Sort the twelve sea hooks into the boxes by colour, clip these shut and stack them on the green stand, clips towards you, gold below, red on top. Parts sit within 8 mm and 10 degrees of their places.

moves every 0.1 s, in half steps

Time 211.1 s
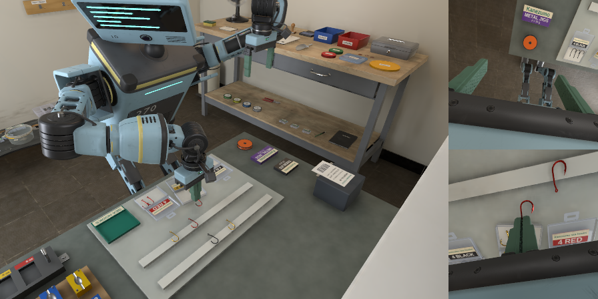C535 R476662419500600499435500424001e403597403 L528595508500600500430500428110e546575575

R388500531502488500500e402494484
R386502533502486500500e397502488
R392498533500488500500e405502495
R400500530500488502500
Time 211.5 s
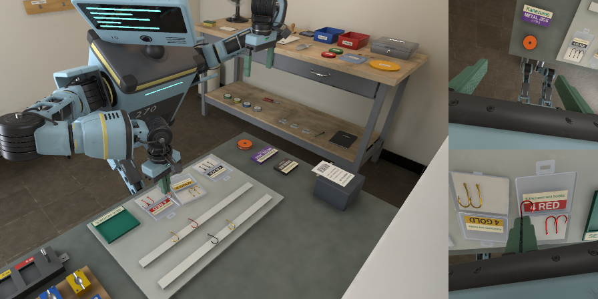C535 R452662426501600499442500418001e381596400 L528595508500600500430500428110e546576575

R425502522
R453502514502496502500
R478500506
R494500500500498502500
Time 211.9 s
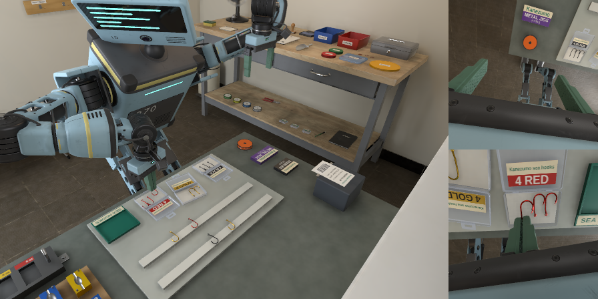C535 R443662428500600500445500417001e371598401 L528595508500600500430500428110e546576575

hold
hold
R502512500
R502524500
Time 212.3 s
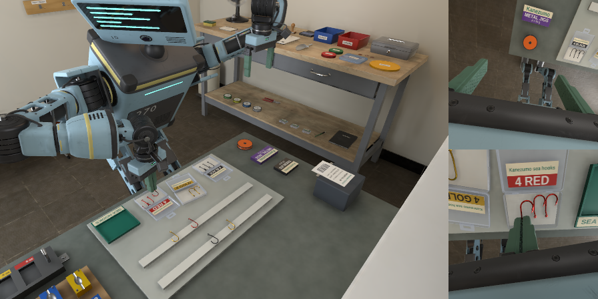C535 R444664428500600500445500416001e372598400 L528595508500600500430500428110e546575575

R502526500
R500518500
R500510502
R500504502500500498510
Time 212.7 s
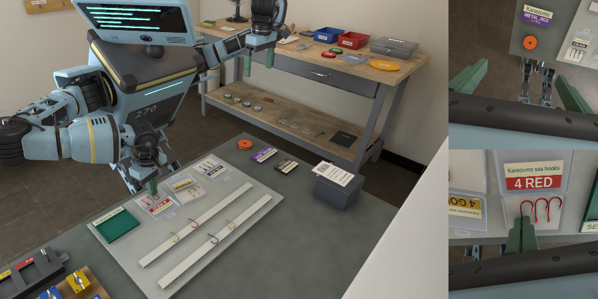C535 R444668428500600500445500416001e372600400 L528595508500600500430500428110e546575575

R500500500500500500508
hold
hold
R500498500
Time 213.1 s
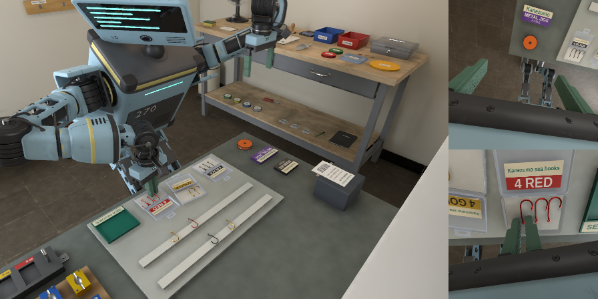C535 R444668428500600500445500416009e372600400 L528595508500600500430500428110e546575575

R502484498
R508472493500502500500
R526476478500506500500e516480501
R549488460500508500519
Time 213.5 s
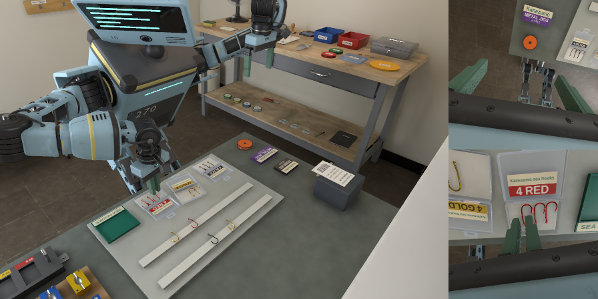C535 R448663425500600500443500418009e374598400 L528595508501600500430500428110e546576575

R575494438500512500500
R592498423500514500500
R596500418500514498500e578500502
R590502425498514498500e577498506
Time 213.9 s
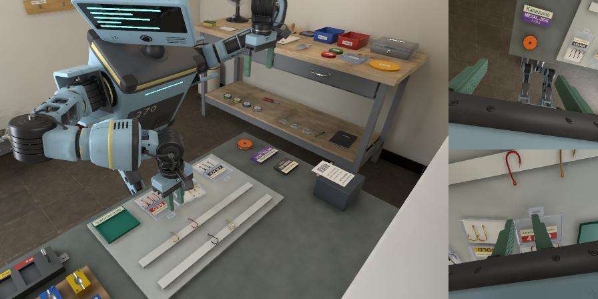C535 R467663409500600501435500424028e388597400 L528595508501600500430500428110e546575575

R570500442498512498500
R543502464498508500500
R519500482
hold
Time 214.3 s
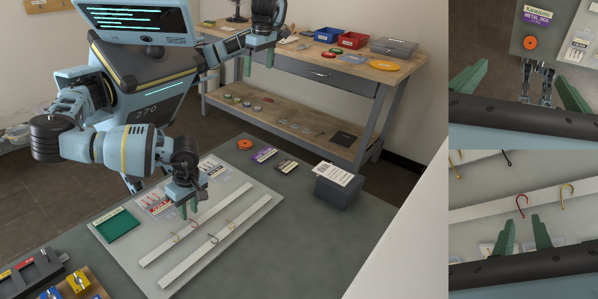C535 R475663402500600500431500428028e398598401 L528595508500600500430500428110e546576575

hold
hold
R502512498500500500486
R504524498
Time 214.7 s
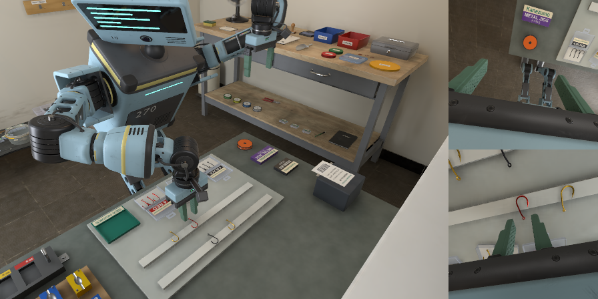C535 R475664402500600500431500427019e398598401 L528595508500600500430500428110e546576575

R502526500
R500520500
R500510500
R500504500500500498486
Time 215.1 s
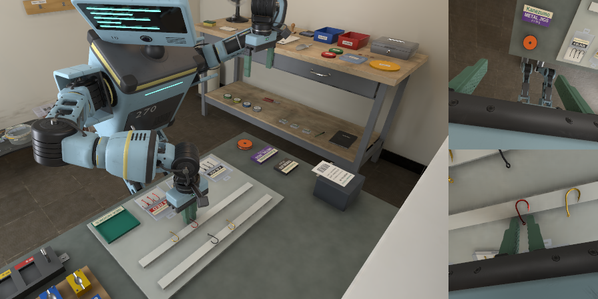C535 R476668402500600500431500427007e399601401 L528595508500600500430500428110e546576575

hold
R500500500
hold
R500498500
R498484502
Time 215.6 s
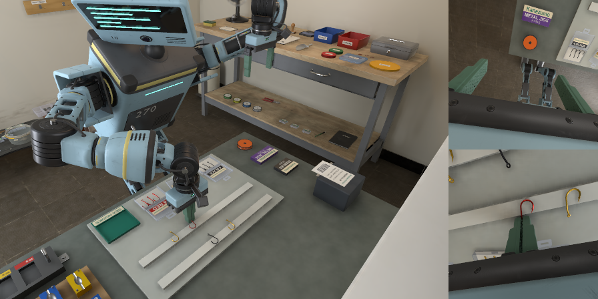C535 R476668402500600500431500427001e398601401 L528595508500600500430500428110e546576575

R494470506
R478472524500496500500e478480500
R455484546500492502500e464482497
R433494569500488500500e441490495
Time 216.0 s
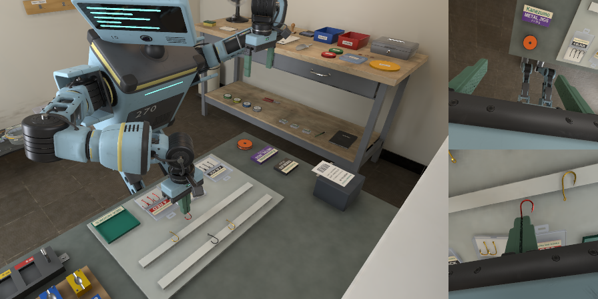C535 R471663407500600500433500425001e393597401 L528595508500600500430500428110e546575575

R417500589502484500500e433496495
R411500595502484502500
R417498587500486502500
R439500565500490502500
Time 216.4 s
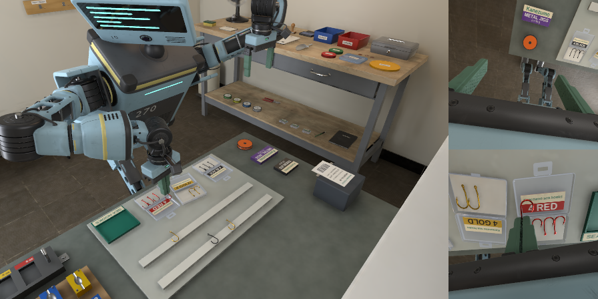C535 R453662426500600499442500418001e380597400 L528595508500600500430500428110e546575575

R461500541502492500500
R481500520
hold
hold
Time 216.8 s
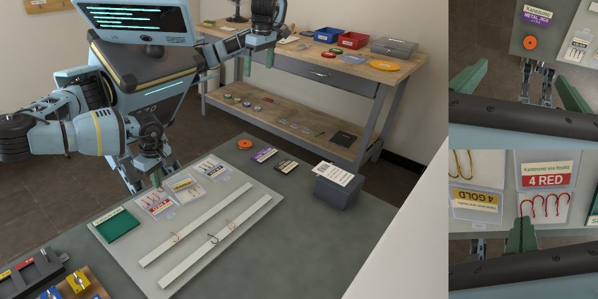C535 R447662432501600500445500416001e376597400 L528595508500600500430500428110e546575575

hold
R500510500500500502500
R500516502
R502516502e506498500
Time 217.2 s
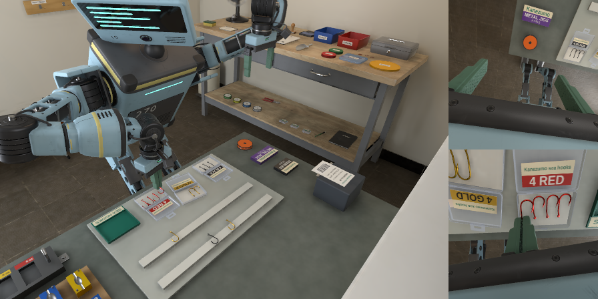C535 R447664432500600500445500417001e377598400 L528595508500600500430500428110e546575575

R500512500
hold
R500502500500500500510
R500502500500500500508
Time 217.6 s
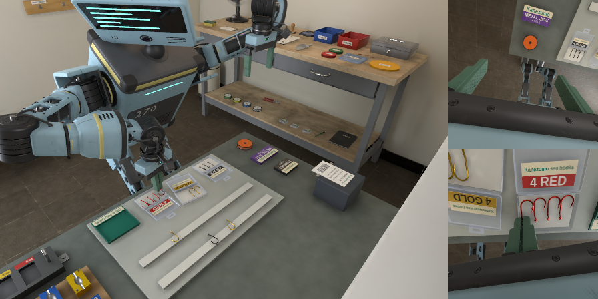C535 R448666432500600500445500416004e378598400 L528595508500600500430500428110e546576575

hold
R500500500
R500498500
R502488496
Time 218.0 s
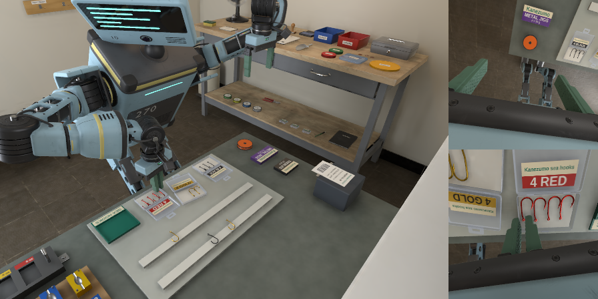C535 R448666432500600500445500417009e378598400 L528595508500600500430500428110e546576575

R507478485500502500500
R517482459500506500500
R528494428500510500519
R538502399500512500500
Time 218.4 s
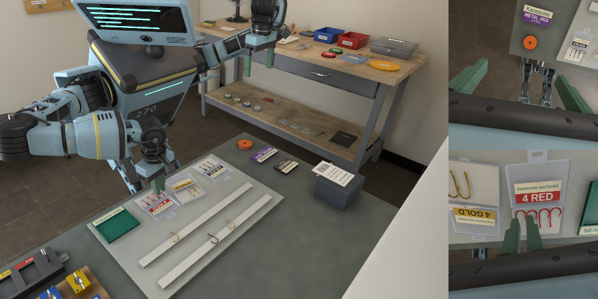C535 R451663423500600500441500419019e377598400 L528595508501600500430500428110e546576575

R547502380500514500500e520502498
R549500378498514500500e534498499
R543500386498514500500e538504499
R531502415498510498500e534506499
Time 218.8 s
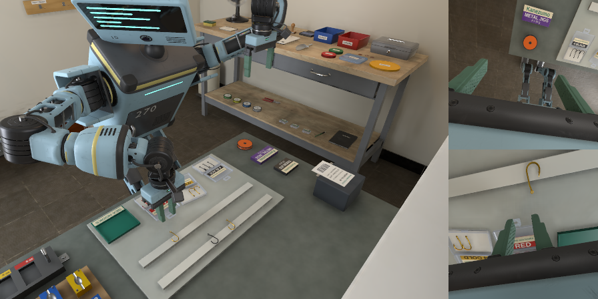C535 R461663398499600501433500426028e384599400 L528595508500600500430500428110e546576575

R522500446498506498500e520502500
R510500473e512498501
R503500492e504500500
hold
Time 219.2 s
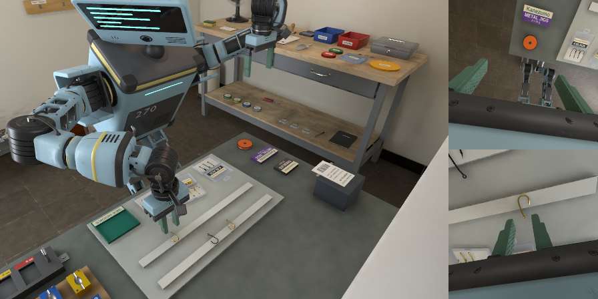C535 R464663390500600500431500427028e387599400 L528595508500600500430500428110e546575575

hold
R500514498500500500486
R500524498
R500524498
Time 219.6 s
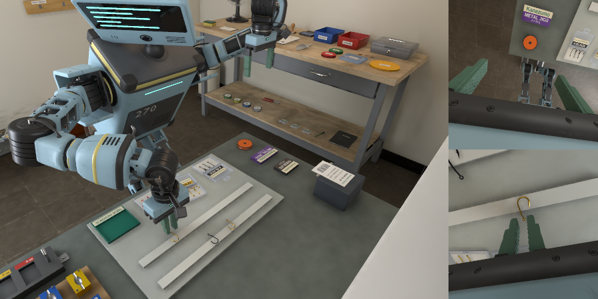C535 R464665390500600500431500427014e387600400 L528595508500600500430500428110e546575575

R500518500
R500510500
R500504500498500500486
hold
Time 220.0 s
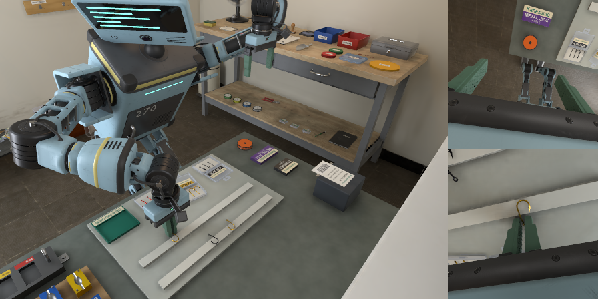C535 R464668390500600500431500427002e387601400 L528595508500600500430500428110e546575575

hold
hold
R502496500
R502484500
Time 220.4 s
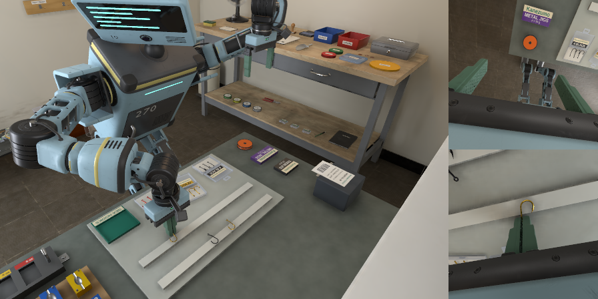C535 R464667390500600500431500427001e387601400 L528595508500600500430500428110e546575575

R500472502500494500500
R501476510500474500500
R504486520500450500500e500492500
R508494529500426500500e504492504
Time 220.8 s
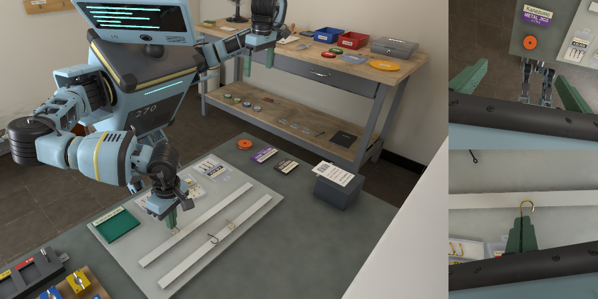C535 R464663393500600499453500412001e387599400 L528595508501600500430500428110e546575575

R511498537500406500500e510496501
R509500541500398500500e508504499
R509498541500396500500e510500501
R509500539500396500500e510502499
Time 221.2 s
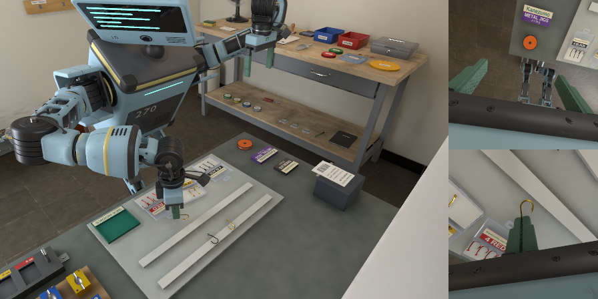C535 R467663402500600500528500404001e389599400 L528595508500600500430500428110e546575575

R511500541500394500500e512502501
R511500539500394500500e512502501
R509500539500394500500e514502503
R509500539500394500500e512500501
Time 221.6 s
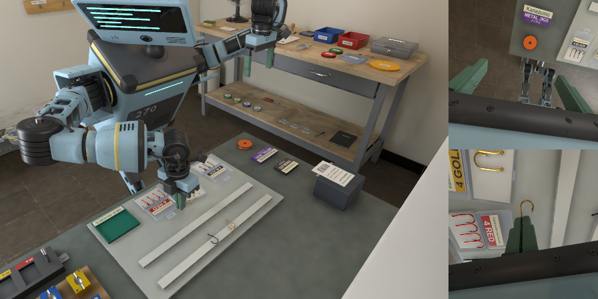C535 R469663410499600500588500453001e392599400 L528595508501600500430500428110e546576575

R511500541500394498500e512500501
R511502541500394498500e516502503
R509500539500394500500e518502503
R509500539500400500500e518502503
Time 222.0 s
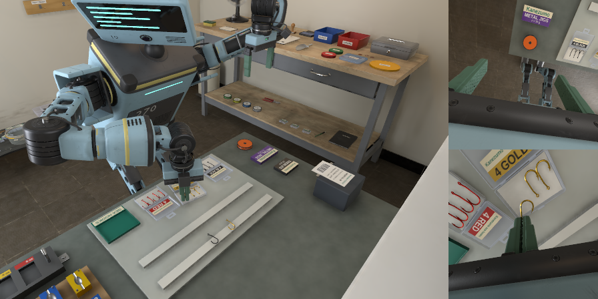C535 R471663419500600500595500530001e395599401 L528595508501600500430500428110e546575575

R509500535500408500500e518506503
R506500528500428498500e510504501
R503500516500454498500e506498502
R502500506500480500500e506498502
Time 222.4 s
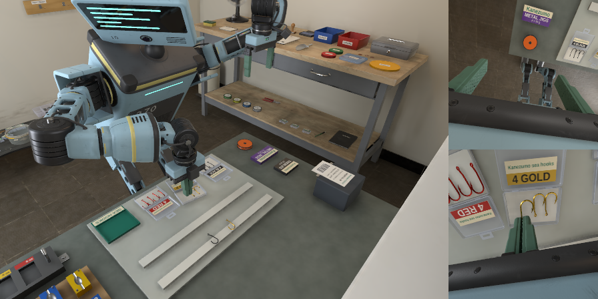C535 R472663424500600499572500570001e398600401 L528595508500600500430500428110e546576575

hold
R500500500502500500500
hold
R500500500500500500500
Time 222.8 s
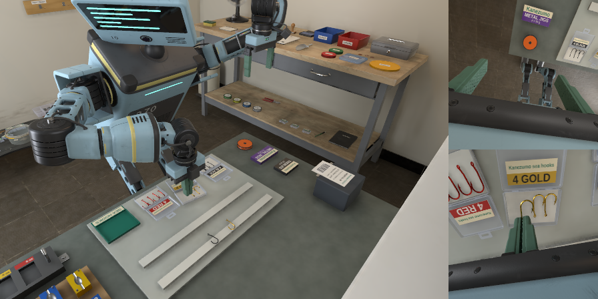C535 R472663424500600500571500570001e398600401 L528595508500600500430500428110e546576575

R500502500
R498512502
R496522502
R496524500
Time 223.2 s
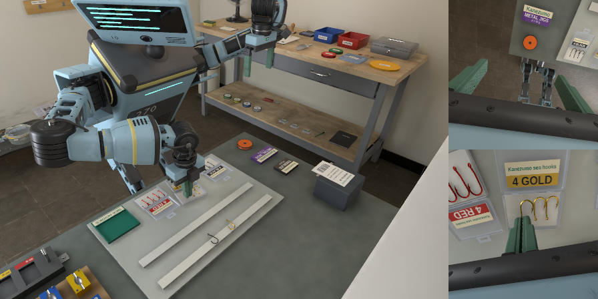C535 R472666425500600500571500570001e398601401 L528595508500600500430500428110e546576575

R498518500
R500510500
R500504500500500500510
R500500500500500500508
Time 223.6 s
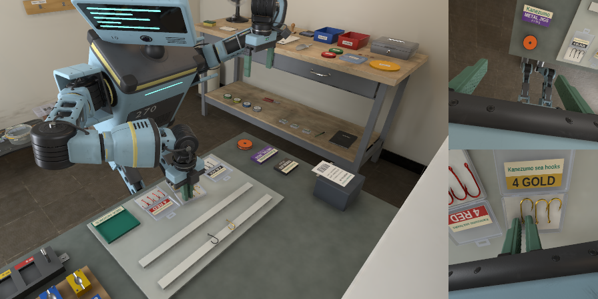C535 R472668425500600500571500570009e398603401 L528595508500600500430500428110e546576575

R500500500
hold
R502498500
R502484500
R506472496
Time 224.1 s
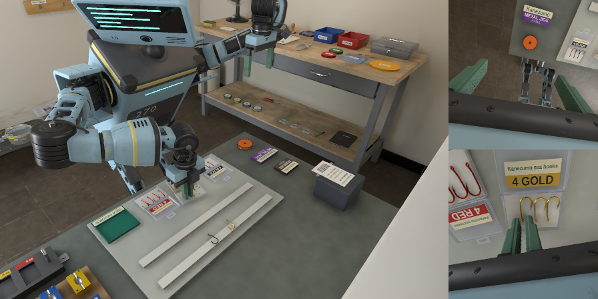C535 R472666425500600500571500570009e398602401 L528595508500600500430500428110e546576575

R525474482500498500500
R547484464500498500519
R574494446500498500500e559498515
R593500431498498500500e578500524
